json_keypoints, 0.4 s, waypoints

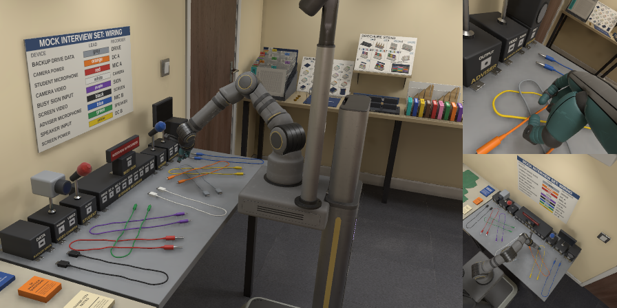R 550 -141 74, 33 1 -94, 0 -100 -1, 10, tips 14 23 90, 15 55 92, 5 36 63. Base. Camera -244 1471 806, 31 -88 -36, -94 -34 4
{"arm": {"points": [509.6, -141.5, 187.5, 549.7, -125.8, 74.5, 549.6, -155.7, 74.3], "thumb": [14.1, 23.4, 90.2], "index": [14.5, 55.2, 91.6], "middle": [5.3, 36.4, 62.7]}, "base": [0.0, 0.0, 0.000]}

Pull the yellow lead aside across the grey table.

{"arm": {"points": [515.7, -143.0, 169.2, 556.6, -127.6, 56.5, 556.7, -157.3, 56.3], "thumb": [14.9, 22.8, 90.2], "index": [14.5, 56.6, 91.7], "middle": [5.3, 36.5, 62.0]}, "base": [0.2, -0.3, 0.001]}
